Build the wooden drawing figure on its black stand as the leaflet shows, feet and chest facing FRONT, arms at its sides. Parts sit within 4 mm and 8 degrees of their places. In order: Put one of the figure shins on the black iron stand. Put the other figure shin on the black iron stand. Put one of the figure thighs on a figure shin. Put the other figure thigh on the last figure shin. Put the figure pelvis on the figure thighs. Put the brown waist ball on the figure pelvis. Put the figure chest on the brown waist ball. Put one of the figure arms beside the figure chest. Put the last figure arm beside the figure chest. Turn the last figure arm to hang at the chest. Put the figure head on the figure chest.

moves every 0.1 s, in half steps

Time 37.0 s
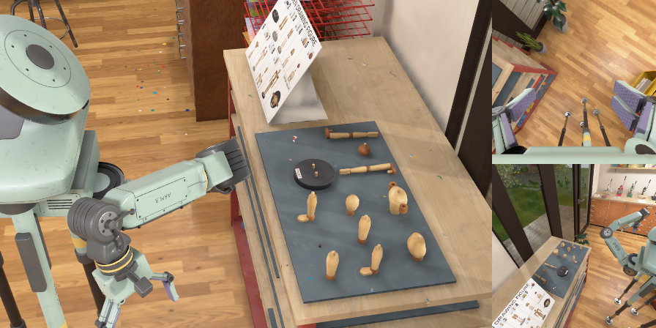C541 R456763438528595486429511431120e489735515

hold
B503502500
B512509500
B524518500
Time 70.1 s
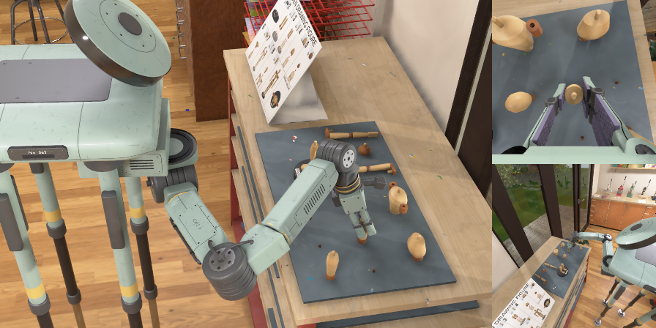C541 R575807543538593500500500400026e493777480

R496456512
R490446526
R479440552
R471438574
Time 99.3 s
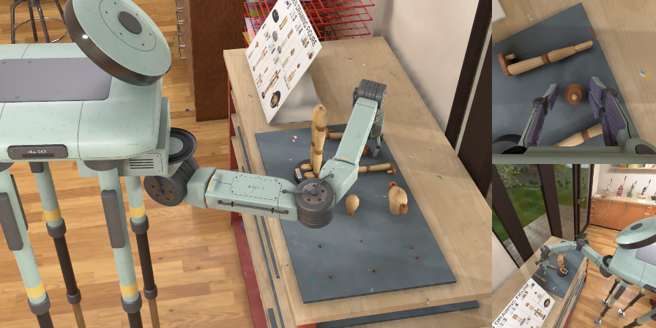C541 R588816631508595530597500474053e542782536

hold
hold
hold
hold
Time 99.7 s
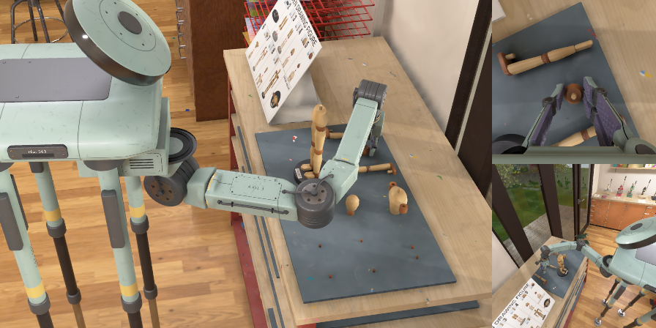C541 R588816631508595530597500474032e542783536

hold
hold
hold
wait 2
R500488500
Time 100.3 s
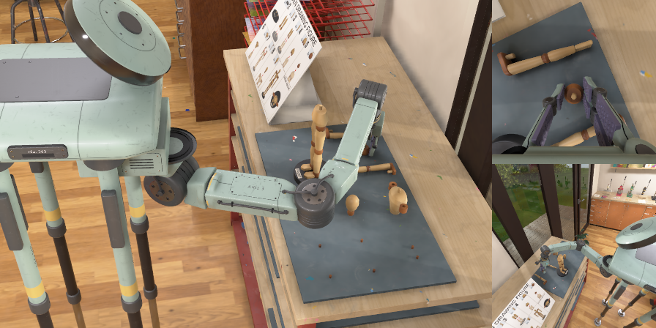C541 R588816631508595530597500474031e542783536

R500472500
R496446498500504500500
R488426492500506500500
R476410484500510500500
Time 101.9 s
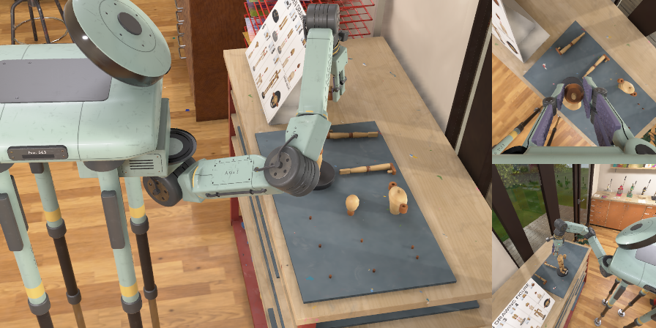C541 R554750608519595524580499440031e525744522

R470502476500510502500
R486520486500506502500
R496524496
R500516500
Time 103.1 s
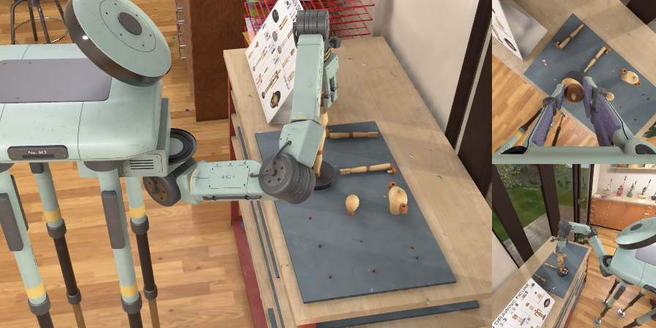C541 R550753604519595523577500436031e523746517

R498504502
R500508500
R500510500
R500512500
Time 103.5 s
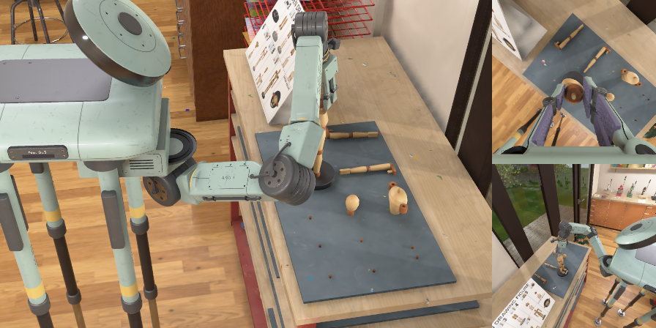C541 R550754605520595523577500436031e523746517

R500512500
R500512500
R500510500
R500508500
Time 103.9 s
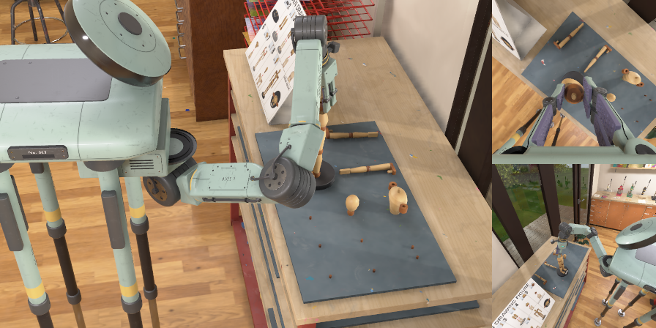C541 R550757605520595523577500436031e523748516

hold
R500502500
hold
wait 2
R500500500500500500519
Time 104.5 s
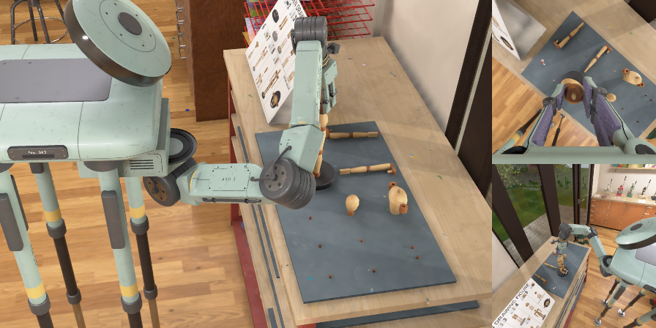C541 R550757605520595523577500436031e523748516

hold
hold
hold
hold
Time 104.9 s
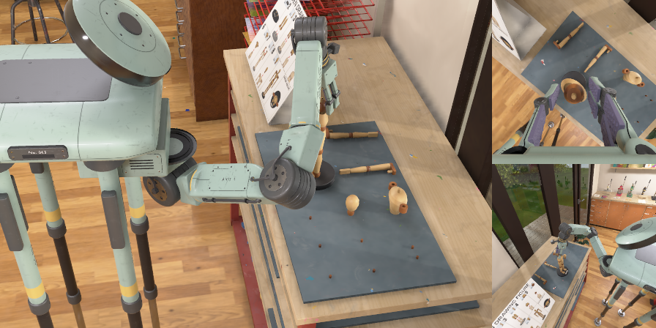C541 R550757605520595523577500436050e523748516

hold
R500494498
R496484496
R494472492
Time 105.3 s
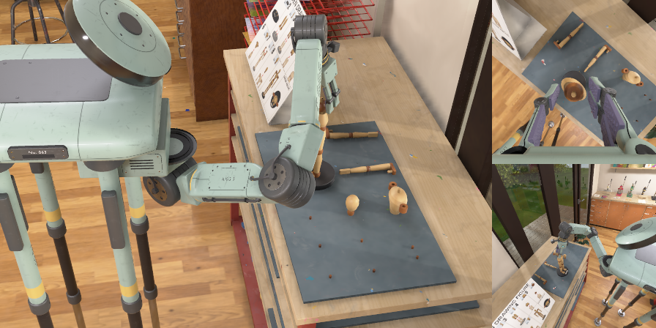C541 R550755604520595523577500436050e523747516

R492460490
R492460482500504498504
R494472470500508496500
R503488454502514496515
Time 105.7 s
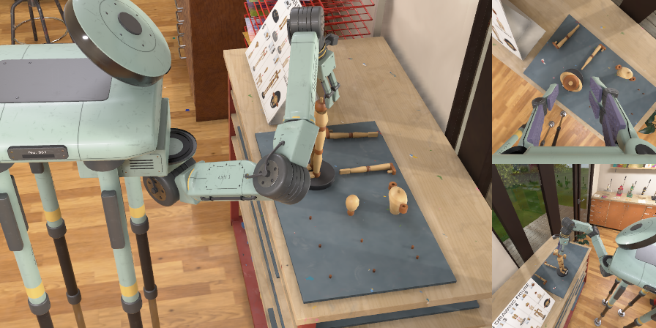C541 R548748599523595523574499433055e520744515

R511502442504518494500e477518456
R521516436504520492520e477530450
R531530436504522492500e469530445
R539542441504526490517e463526445
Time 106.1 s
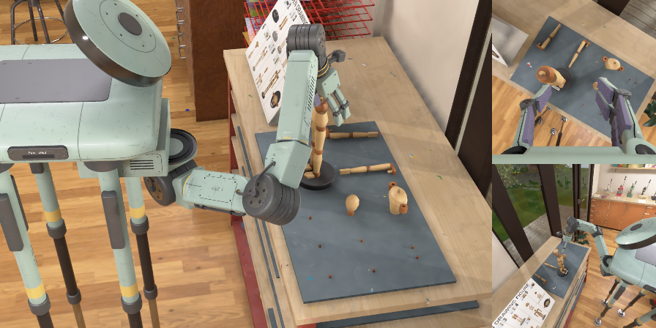C541 R553753586531592522563497422078e515749504

R547550447504526490500e467530449
R555556455506526490521
R561564461506526490500
R565570465506526488518
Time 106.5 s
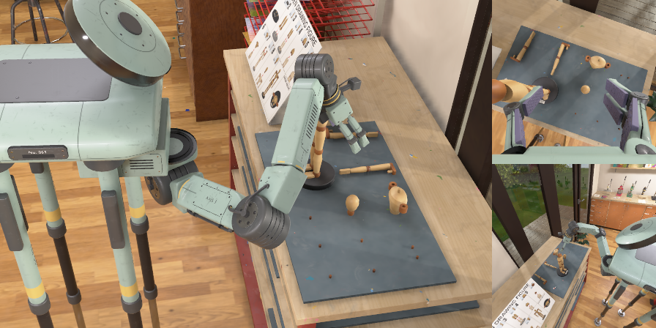C541 R565765577542589519547497412102e509756495

R566574471506526488500
R566576477506526488515
R568582481506524490500
R566580485506522490500
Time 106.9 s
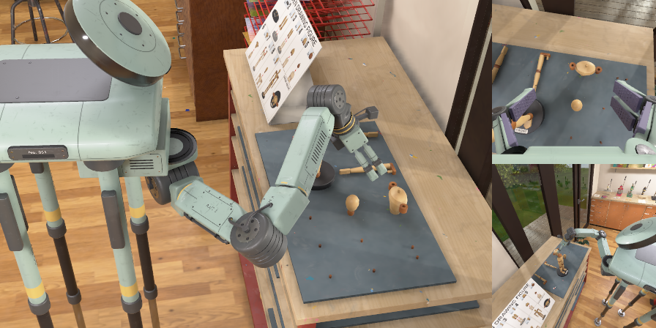C541 R579781572551585514530498405119e508765491

R566582485504520490500e510552494
R564578487504516492500
R560572489504512494500
R546556491502510494500
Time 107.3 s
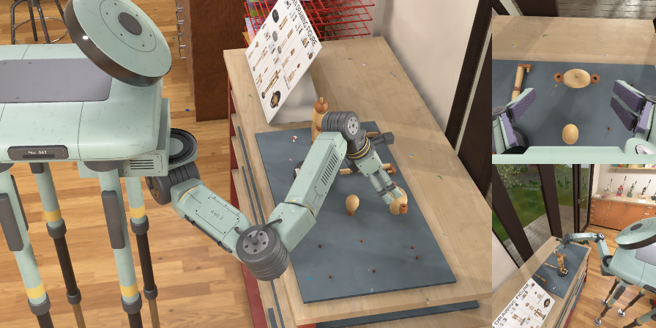C541 R592797569556582511519500402119e511775491

R530540494
R518520498500502498500
R508508500
hold
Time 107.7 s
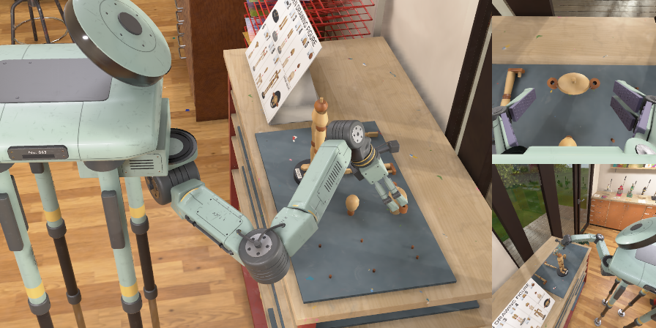C541 R595801569558581510518500402119e511778491

hold
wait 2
R506510502
R514522504
R524536504502500500500
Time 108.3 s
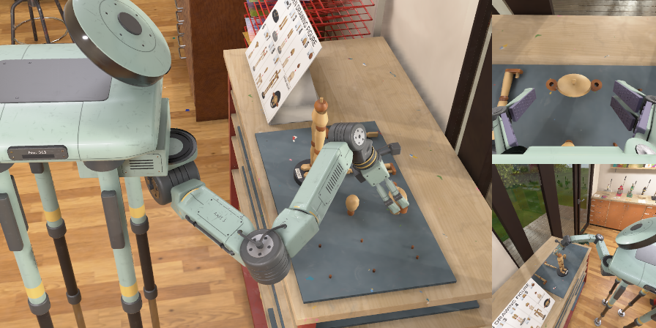C541 R597804569558581510518500402119e512779491

R528542504
R526536504
R518526504
R510514502
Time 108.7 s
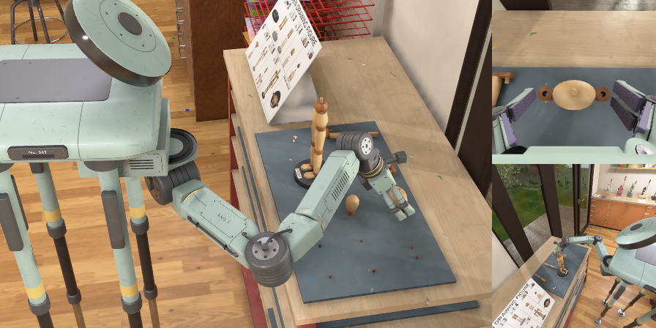C541 R602811570558581511518501402119e514783493

hold
hold
R500498500500500498472
hold
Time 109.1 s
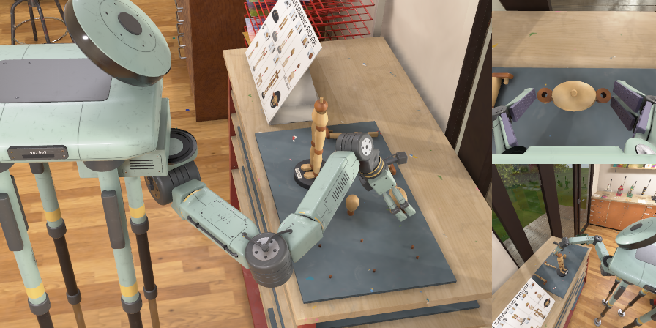C541 R602811570558581511518500402118e514784493

hold
hold
hold
hold
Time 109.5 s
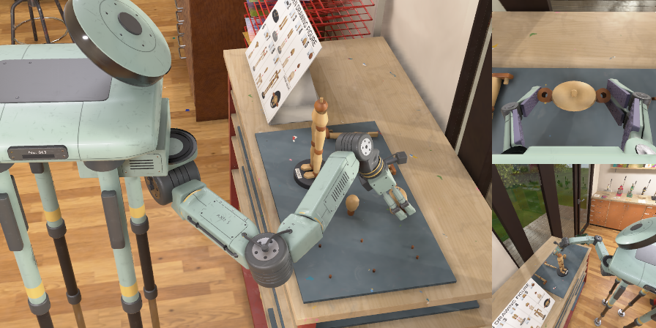C541 R602811570558580511518500402104e514784493

hold
hold
R500488500
R498474500
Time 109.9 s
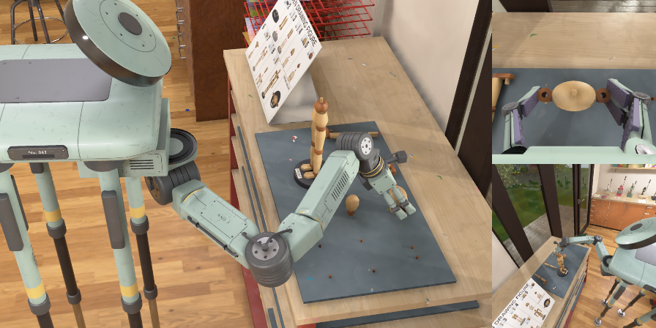C541 R602809570558580511518500402104e514783493

R496458502
R492446506
R482430512
R470418520
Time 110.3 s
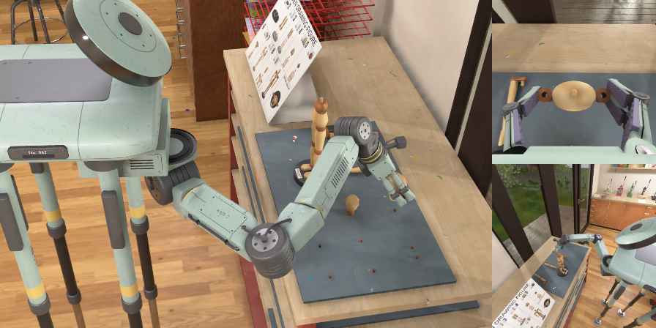C541 R599797572558580511518501402103e515777494

R458410529
R449408535
R443410537
R441414539
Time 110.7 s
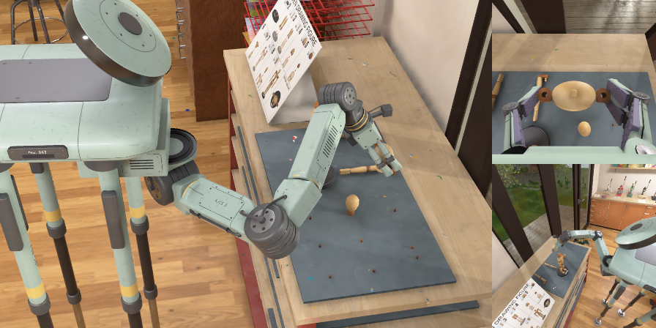C541 R588778579559580511518500402103e515765497

R441416539
R439416541
R437416541e503444532
R437418543e503444536
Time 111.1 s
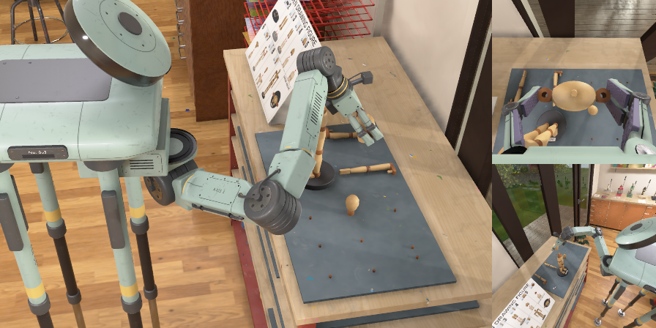C541 R575760587558580511518500402103e515753502

R437420543e499442538
R437420543e495440540
R433422545
R435428545
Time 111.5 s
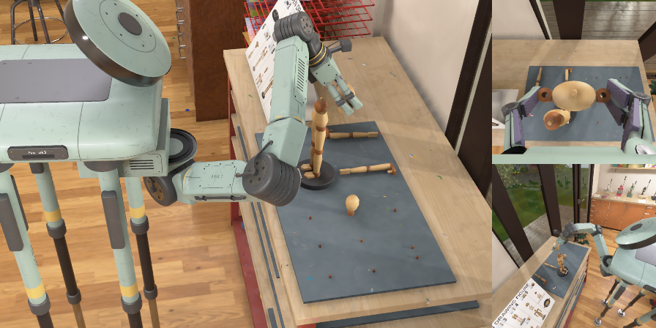C541 R562744597558580511518500402103e515740511

R439442541
R449462533
R464488525
R474508518
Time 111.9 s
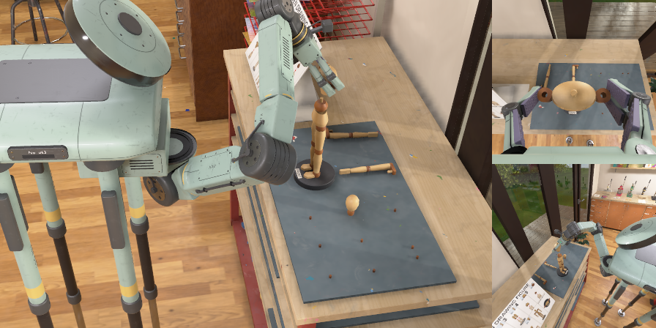C541 R552738603558580511518500402103e512732517

R486520510
R494522504
R500514500
R500506500
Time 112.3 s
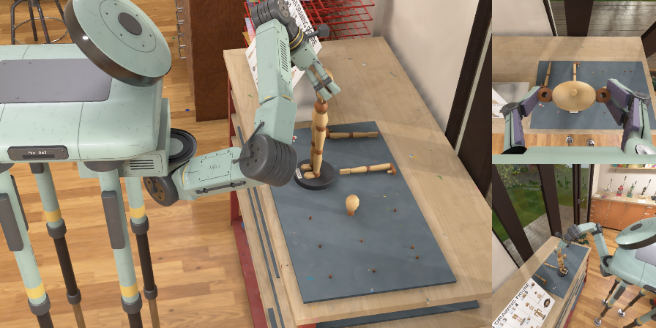C541 R551741604558580511518500402104e513733517

hold
R500500500
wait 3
R498500500
R498502500
R498504500
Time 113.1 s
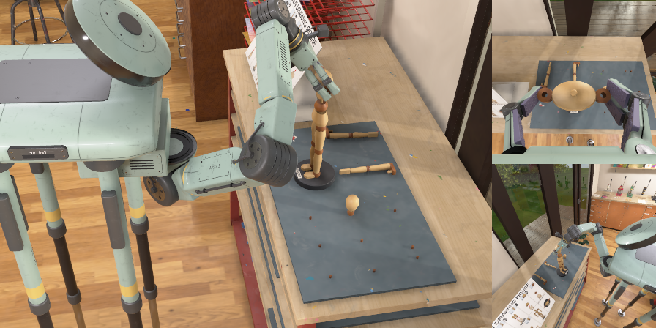C541 R550742604558580511518500402103e513733516

R500506500
R500508500
R500508500
hold
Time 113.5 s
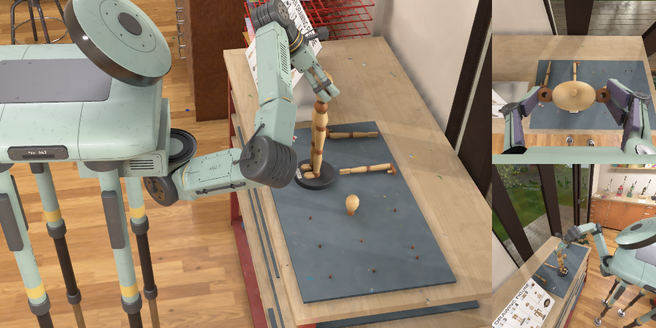C541 R550743604558580511518500402104e513733516

hold
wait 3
R500506500
R500512500
R500512500
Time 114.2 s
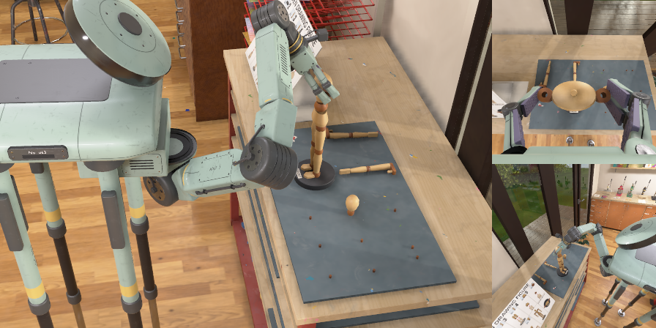C541 R550745604558580511518500402104e513734516

R500508500
R500504500
R500502500
hold
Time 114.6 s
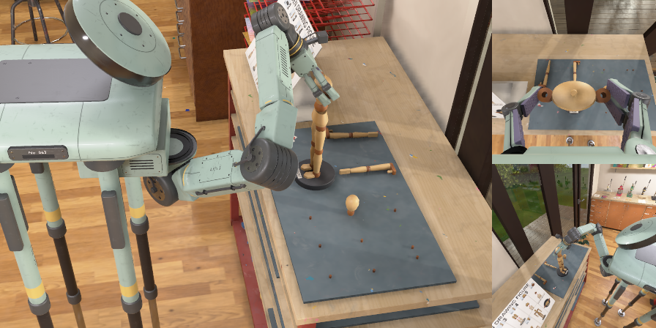C541 R550746604558580511518500402104e513734515

hold
hold
R500500500500500500515
hold
hold
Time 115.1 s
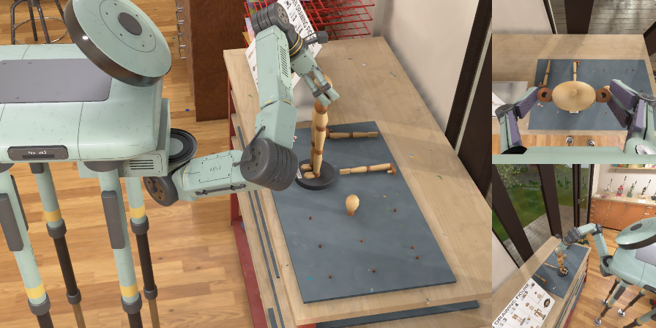C541 R550746604558580511518500402114e513734515

hold
hold
hold
R496494500
R488484498e500498504
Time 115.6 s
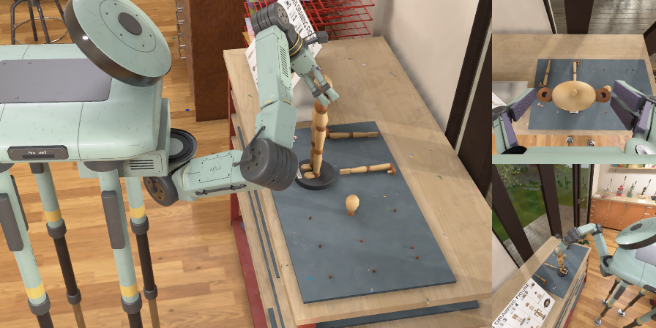C541 R550746604558581511518500402119e513734515

R480472496
R474464496500500502500
R484462494500500506494
R502466492500498510500
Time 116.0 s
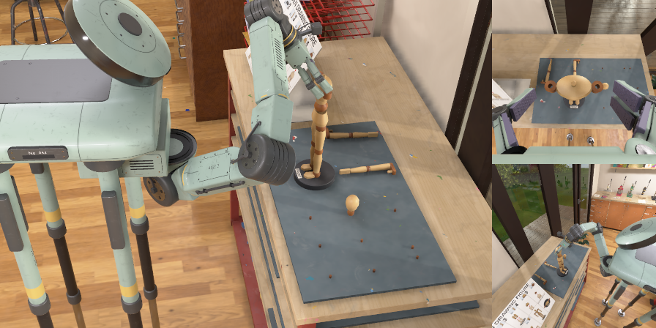C541 R546739603557581511518501402119e512732517

R524476490500498514482
R542484491502498518500
R552494491502500520480
R556508493502500522500
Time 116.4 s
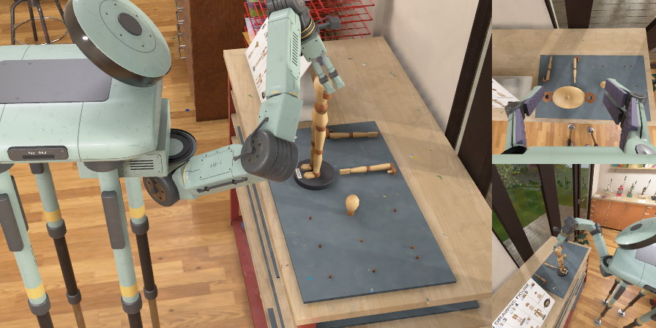C541 R553735601546588512519504402097e514732519

R558524495502498522478
R556536497502498522500
R554548499502498522480e538534515
R552560503502498522500
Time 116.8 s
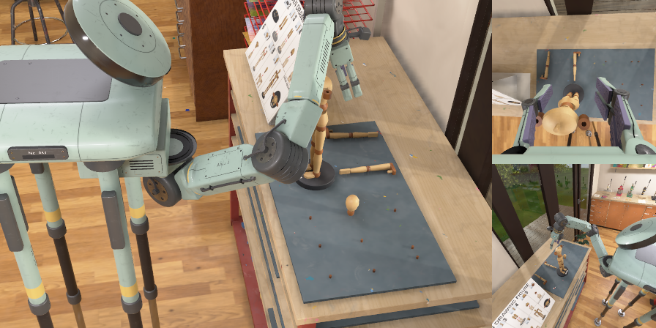C541 R565742600530594514519508402072e521737523

R548572505500498520478
R544580505500498520500
R540588507500498520480
R538596507500498518500
